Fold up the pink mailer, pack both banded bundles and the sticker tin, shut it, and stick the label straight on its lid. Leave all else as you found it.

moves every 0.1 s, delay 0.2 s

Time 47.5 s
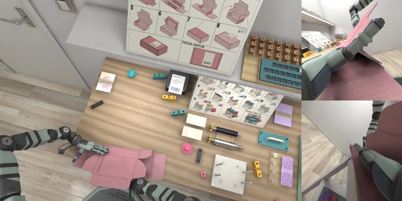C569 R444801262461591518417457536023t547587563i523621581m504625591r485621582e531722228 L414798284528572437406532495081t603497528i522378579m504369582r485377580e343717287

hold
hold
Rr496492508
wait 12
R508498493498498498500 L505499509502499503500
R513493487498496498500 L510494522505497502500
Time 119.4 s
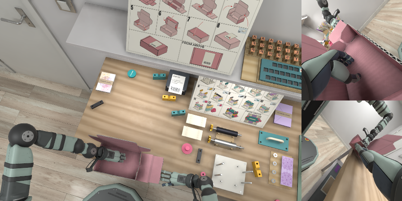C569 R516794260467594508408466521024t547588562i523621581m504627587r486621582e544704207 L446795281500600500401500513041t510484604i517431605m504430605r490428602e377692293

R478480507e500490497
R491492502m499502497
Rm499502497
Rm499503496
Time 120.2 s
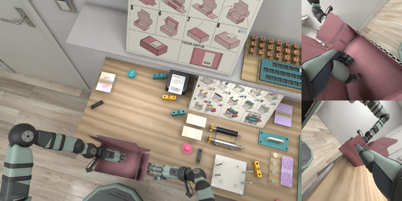C569 R508785263466594508408466521025t547588562i523621581m503629585r486621582e544699207 L445795281500600500401500513041t510484603i517431605m503430605r490428602e377692293

R498500501
Rm500501499
R498499500
hold
Rm500501499
Rm501499500
Rt509493504i499496505m501497503
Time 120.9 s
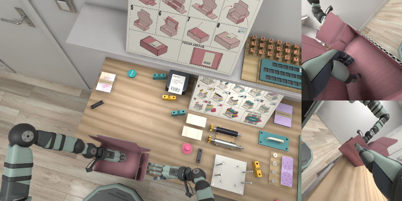C569 R507785264466594508408465521025t547588562i523621581m503629585r486621582e544699207 L445795281500600500401500513041t510484603i517431605m503430605r490428602e377692293

Rt519472518i497487513m501489510r500496505
Rt512447532i496480517m500482514r502486512
Rt484427539i496474518m500472515r503480515
Rt452424527i498479512m500472511r503475515
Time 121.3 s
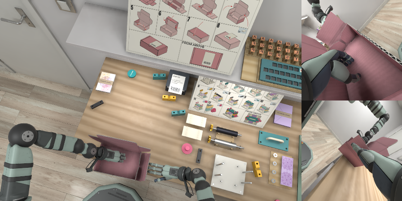C569 R507785264466594508409465521036t563566577i520610592m504619594r486617587e544699207 L445795281500600500401500513041t510484603i517431605m503430605r490428602e377692293

Rt456447512m500480506r502481509
Rt469471500m500486502
Rt488488497m500491501r501495502
Rt493496498
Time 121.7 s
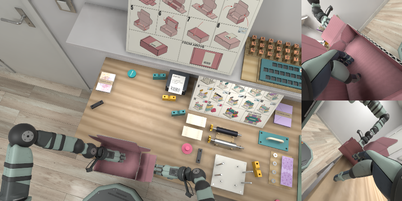C569 R507785264466594508408465521080t519494605i518590604m504590605r489592601e544699207 L445795281500600500401500513041t510484603i517431605m503430605r490428602e377692293

R496496501500500502500t496506501i500497501r500496500
R490489502501500507500t498511501i500493501m500497500r500492500
R486484502502500511500t499513501i500490501m500494500r500490500
R485482502503500511500t500512500i500490500m500492499r500489500
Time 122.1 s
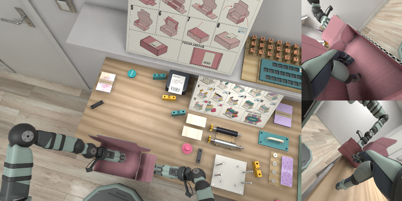C569 R505783264462592508410461520077t513495604i518586605m504584606r489587602e544700206 L445795281500600500401500513041t510484603i517431605m503430605r490428602e377692293

R483483503502500509500t500504500i500490500m500490500r500489500
R480485504t500504500i500496500m500496500r500495500
R478488504i500495500m500496500r500495500
R477490505t500510500m499500500
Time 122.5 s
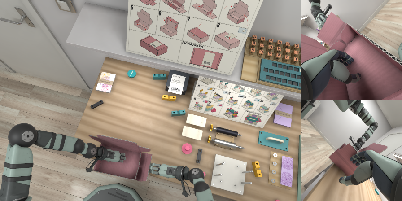C569 R499777265451587511416450519056t513505605i518574605m504573605r490574602e545702204 L446795281500600500401500513041t510484603i517431605m503430605r490428602e377692293

R477494504t501518498i499492500m500497499
R476499505t500499500i500499500m499500500
R476503505t500494500
R476506505
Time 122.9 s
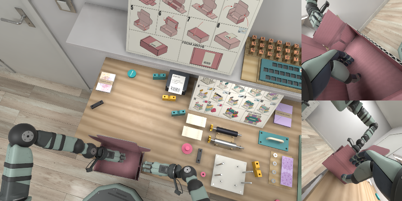C569 R489774268451587511416450519040t513517604i517569605m503571605r490572602e544701206 L445795281500600500401500513041t510484603i517431605m503430605r490428602e377692293

R477509504m500501500
R478512504
R479515504
R480517504i500502500
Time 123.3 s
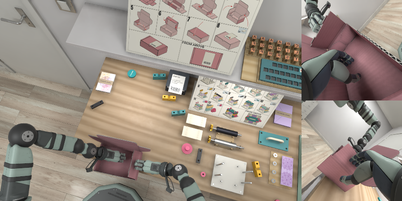C569 R480777270451587511416450519050t513508604i518570605m503571605r490572602e542703212 L446795281500600501401500513041t510484604i517431605m503430605r490428602e377692293

R484514502m501501501
R492508501
hold
hold
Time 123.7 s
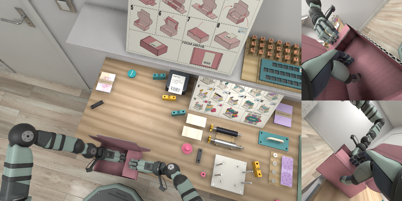C569 R474782271451587511416450519052t513507604i518572605m504572605r490572602e540706216 L445795281500600500401500513041t510484603i517431605m503430605r490428602e377692293

hold
R496500501t500504500i500496500r500497500
R492501502500500499500t500507500i500493500r500493500
R492504502499500494500t500510500i500490500m499500500r500490500
R495508501498500489500t500504500i499500500e495491508
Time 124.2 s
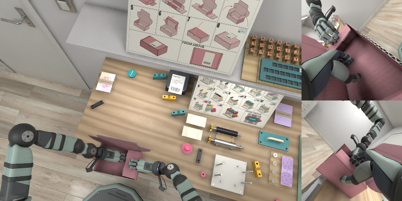C569 R474782271451587511416450519050t513509604i518570605m504572605r490571602e540706217 L445795281500600501401500513041t510484603i517431605m503430605r490428602e377692293

R497510500497500486500t500508500i500498500m500498500r500499500
R498510500497500486500
R499510500497500486500t500507499i500497499m500497499r500500499
R500511500497500487500i500496499m500497499r500498500
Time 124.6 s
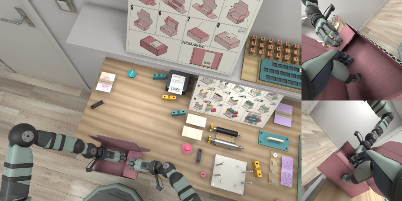C569 R473785271465593508409464521044t513512605i517567605m503571606r489564602e537701221 L445795281500600501401500513041t510484604i517431605m503430605r490428602e377692293

R500511499497500489500t500506499i500495499m500496499
R501510499498500490500i500496500m500497500r500498500
R501507499r500498500
R500504499499500497500t501504500i500497501m500498501r500497500
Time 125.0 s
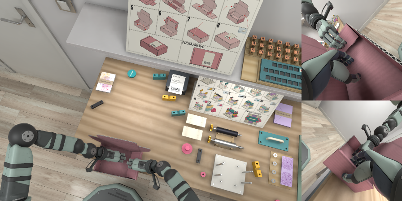C569 R474789271481598504404480522036t512517604i518564604m504567605r489563602e534697225 L445795281500600500401500513041t510484603i517431605m503430605r490428602e377692293

Rt501504500i500496500m500498500
Rt501506500i500494500m500497500r500497500
R500501500t501508499i500493499m500496499r500497499
Rt501509498i500493499r500497499
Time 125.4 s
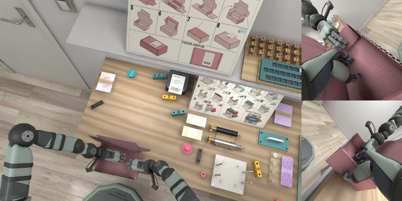C569 R474790271485599504404484522032t513519604i518562605m504565605r489561602e533697226 L445795281500600500401500513041t510484604i517431605m503430605r490428602e377692293

Rt501511498i500493499m500496500r500497499
Rt501511498i500492499m500497500
Rt501512497r500498500
Rt501514496i499491498m500497499
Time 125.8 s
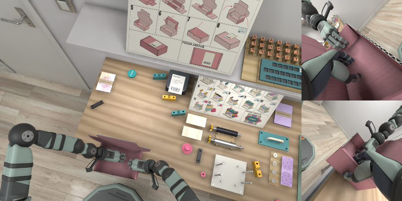C569 R474790271485599503404485522026t513521604i518559605m504561605r489559601e533697226 L445795281500600500401500513041t510484604i517431605m503430605r490428602e377692293

Rt501516496i499491498m500497500
Rt502516495i499491497m500497499
Rt502517495i500491497m500497499r500499500
R499500500t502519494i500490497m500497499
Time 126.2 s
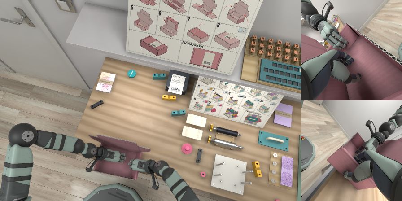C569 R475791271485599503404485522021t513523604i517556605m504558604r489557601e533697226 L445795281500600500401500513041t510484604i517431605m503430605r490428602e377692293

R501500500500500501500t502520494i500489497r500499500
R504499498498500502500m500497500r500498500
R506498496495500503500t502521493i500486496m500495499
R505498497493500505500t503520493i499484495m500494499r500497499
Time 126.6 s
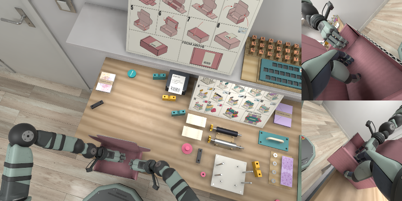C569 R475791271484599503404484522018t513525604i518556605m504557604r489557601e534697225 L445795281500600500401500513041t510484603i517431605m503430605r490428602e377692293

R504498498491500506500t503520492i499481494m500491497r501495499
R504498499491501506500
R504498499491501506500t503521491i500480493m501490496
Rt504522490
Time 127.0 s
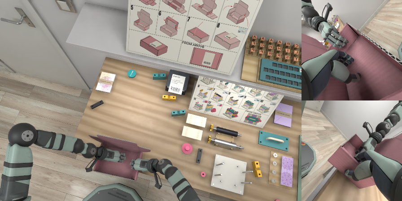C569 R476790270477597493405479524017t512528603i517557606m503558605r489558602e534699226 L445795281500600500401500513041t511483603i517430605m504429605r490428602e377692293

hold
Rt504524490i499479492m500490496
Rt504525489m500489496r500494498
Rt505525488i499478491
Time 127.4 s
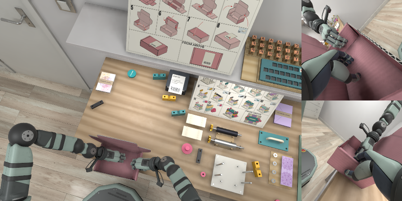C569 R476790270473595488406476525016t512528603i518556606m504558605r490558602e534701226 L445795281500600500401500513041t511483603i517429605m504429605r490428602e377692293

R503497499499501502500t505526487
R503495499500501503500t505527486i500477490m500488495
R503494499500501503500t505529486i499475490m500487495
R502493499501501504500t505529485i498476490m500488495r500495499
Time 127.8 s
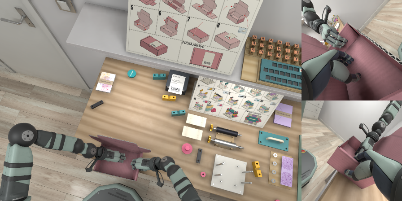C569 R477790270471595488407474526013t512530603i519554605m503556605r490557601e534702225 L445795281500600500401500513041t511483603i517430605m504429605r490428602e377692293

R501493499t505528485i495478490m501490496r500496499
R500493500501500503500t505528485i495479490m501493498r500498500
Rt506529484i498478489m501491497
Rt507530482i499477488
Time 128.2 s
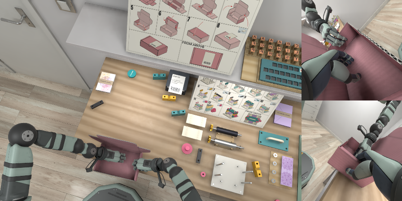C569 R477789269467594489408471527004t512533602i518549605m504551603r490552600e536702224 L446795281501600500401501513041t511484604i518430605m504430605r490428602e377692293

Rt507531482i498476488m500490496r500497500
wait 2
Rm501490495r501496499
Rt507530483i499479489
R499499501496500501500t506524488i499483492m500492496r500497499
R499503501491500501500t505519492i499485494m500494497r500498499 L494511499
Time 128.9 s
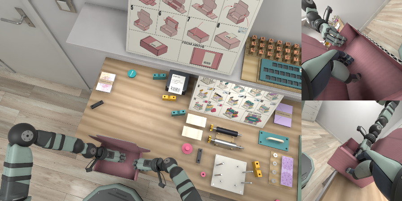C569 R477789269466593489408470526003t512533603i517549605m504550604r490551601e536702224 L446795281501600500401501513041t511484604i517430605m504430605r490428602e377692293

R500506501489500501500t505516494i500487495m500495498r500499500
R499508501489500500500t505515494i502489496m500496498 Lt502508501
R499511500489500500500t504514495
R499513499488499500500t503512496
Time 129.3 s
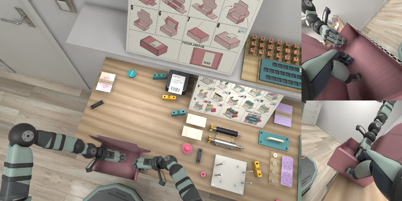C569 R477790270465591478409471529004t513532604i517549605m504550604r490551601e533705228 L446795281500600500401500513042t511484604i517430605m503430605r490428602e377692293

R499516499488499500500t502510497
R498516498489500500500t501509497i500490496m500496498
R499513498492501499500t499510497m500497499
R500512497495501499500t499514495i500493497m500499500
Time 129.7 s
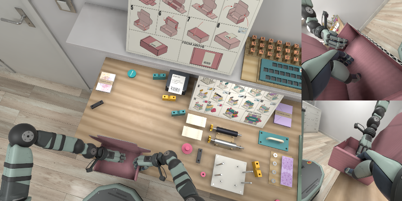C569 R477792270464586465409475532005t516531604i517548605m503549603r490551601e530709232 L446795281500600501401500513042t511484603i517429605m503430605r490428602e377692293

Rt499514495
Rt499513495
Rt499514495
R501506497500502498500t500522490i499488495m500496499r500498500 L494508499
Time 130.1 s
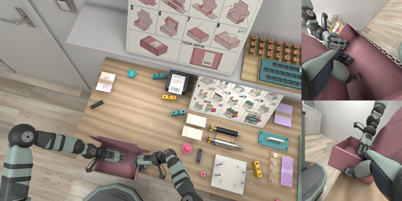C569 R477792270465586463408476532005t516531604i518548605m503549604r490551601e529709233 L445795281500600501401500513042t511484603i517429605m503430605r490428602e377692293

R503499498506502496500t501527486i499484493m501495497r500498499 L495505500
R506497507507502497500m501494497r500497499 L498504508
R510497519503503499500i497483492m501493497r500496499 L503504521
R513497527r500496499 L508504529500501500500
